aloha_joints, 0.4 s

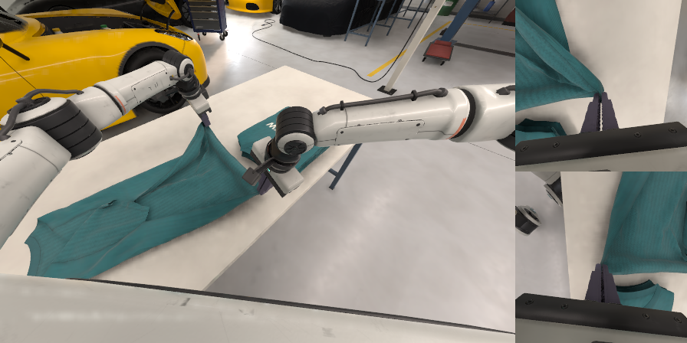R joints 96 19 -104 108 82 -65 -39, 419 20 74, 17 20 -97, 73 64 26, 2. L joints 82 24 -80 45 -110 70 -26, 718 277 77, 36 4 -93, 68 67 29, 5. Torso joints 341. Base. Head 6 52. Camera 145 8 503, 62 6 -78, 10 -100 0
[1.426, 0.427, -1.401, 0.790, -1.911, 1.228, -0.445, 0.04, 1.681, 0.326, -1.819, 1.891, 1.424, -1.139, -0.686, 0.02, 0.341, 0.000, 0.000, 0.000, 0.099, 0.901]

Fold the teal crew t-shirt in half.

[1.399, 0.452, -1.384, 0.830, -1.876, 1.229, -0.458, 0.05, 1.633, 0.307, -1.805, 1.784, 1.463, -1.105, -0.770, 0.04, 0.341, 0.000, 0.000, -0.001, 0.100, 0.901]
